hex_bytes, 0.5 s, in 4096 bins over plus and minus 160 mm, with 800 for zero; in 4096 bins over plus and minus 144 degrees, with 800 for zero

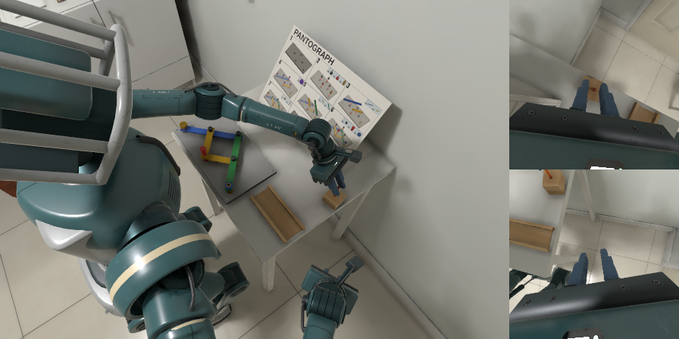R 161 813 160, 26 87 43, 86 -1 -51, 24. L 216 839 417, 38 87 -31, -64 0 -77, 21. Base. Camera 928, -3 87 50, 100 4 0

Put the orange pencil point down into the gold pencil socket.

800800800800800800C6F7F3802824800800800F0D800800800
